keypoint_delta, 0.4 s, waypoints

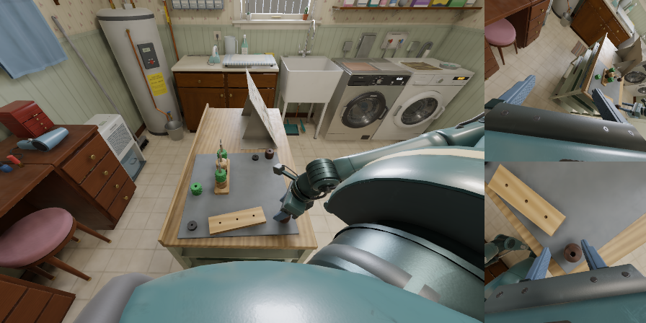R 124 494 292, -28 95 15, 44 -1 90, 60. L -523 226 -29, 0 64 77, 89 -35 29, 110. Base. Head -32 44. Camera 573, 0 70 72, 100 0 0

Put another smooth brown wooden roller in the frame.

R528505501507502493501502495 L500499500 B500500500 E500500
